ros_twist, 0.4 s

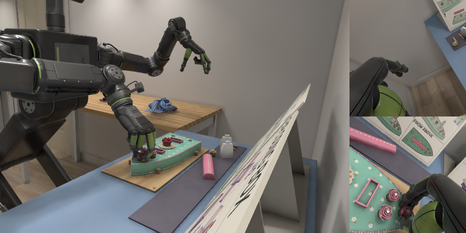R 491 -163 836, 0 0 -100, 98 -19 0, 12, tips 14 32 123, 25 58 125, 7 60 125, -10 43 56, -22 42 51. L 450 368 1045, 0 0 -100, -100 0 0, 96, tips 15 12 123, 23 -105 124, 6 -106 125, -10 -39 70, -22 -38 63. Base. Camera 809 -706 1104, -37 90 -24, 92 39 6

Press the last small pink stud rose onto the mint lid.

right_twist: {linear: {x: -0.002, y: 0.000, z: 0.005}, angular: {x: 0.00, y: 0.00, z: 0.00}}
right_gripper: {position: 0.017}
right_thumb: {thumb_x: -0.010, thumb_y: -0.079, thumb_z: 0.029}
right_index: {index_x: 0.010, index_y: 0.046, index_z: 0.016}
right_middle: {middle_x: 0.005, middle_y: 0.047, middle_z: 0.019}
right_ring: {ring_x: 0.000, ring_y: 0.000, ring_z: 0.000}
right_little: {little_x: 0.000, little_y: 0.000, little_z: 0.000}
left_twist: {linear: {x: 0.062, y: -0.051, z: -0.064}, angular: {x: 0.00, y: 0.00, z: 0.11}}
left_gripper: {position: 0.068}
left_thumb: {thumb_x: 0.000, thumb_y: -0.048, thumb_z: 0.003}
left_index: {index_x: -0.001, index_y: 0.051, index_z: 0.003}
left_middle: {middle_x: 0.001, middle_y: 0.046, middle_z: 0.000}
left_ring: {ring_x: 0.000, ring_y: -0.001, ring_z: -0.005}
left_little: {little_x: 0.000, little_y: -0.001, little_z: -0.005}
cmd_vel: {linear: {x: 0.000, y: 0.000}, angular: {z: 0.000}}
